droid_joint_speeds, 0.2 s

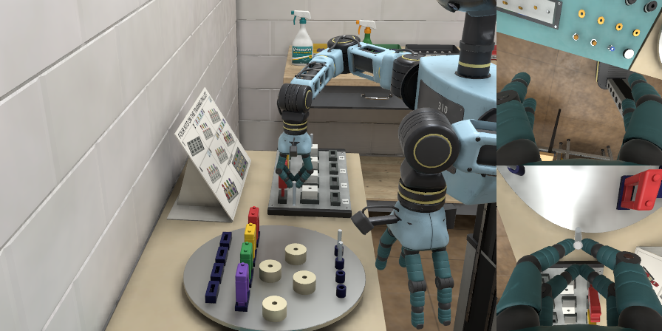R joints 92 78 -101 133 84 -82 71, 353 -265 165, 0 1 -100, 96 -27 0, 4, tips 19 -11 130, 19 9 130, -19 6 130, -19 -5 130. L joints 25 109 -13 110 -69 96 -75, 358 443 338, 0 0 -100, 0 -100 0, 112, tips 19 66 131, 19 -66 131, -19 -66 131, -19 66 131. Torso joints 797. Base. Camera 688 1088 843, -14 -90 -42, -99 16 -2

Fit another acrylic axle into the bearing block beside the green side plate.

[-0.09, 0.89, 0.09, -0.15, 0.00, 0.00, -1.04, 1.00, 0.000, 0.000, 0.000, 0.000, 0.000, 0.000, 0.000, 0.000, 0.000, 0.000, 0.000, 0.000, -0.01, 0.00, 0.00, 0.00, 0.00, 0.00, 0.00, 0.00, 0.000, 0.000, 0.000, 0.000, 0.000, 0.000, 0.000, 0.000, 0.000, 0.000, 0.000, 0.000, 0.000, 0.000, 0.000, 0.00]
